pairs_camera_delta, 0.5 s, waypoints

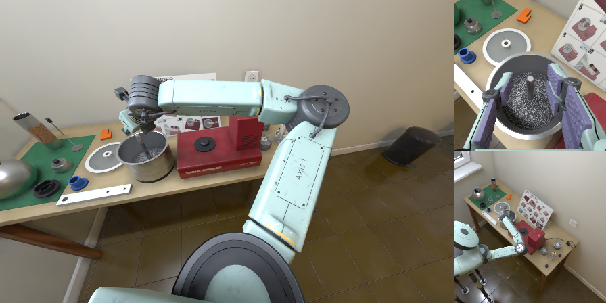R -319 -82 525, -59 14 79, 59 -59 55, 46. Base. Head 8 47. Camera 1344, 0 -68 -73

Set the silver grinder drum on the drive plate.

position x=-23 y=+36 z=+65 rotation rx=+0.0 ry=-0.2 rz=+0.1 | base forward=+0 left=+0 turn_left=+0.0 | head pan=+0.1 tilt=+0.0
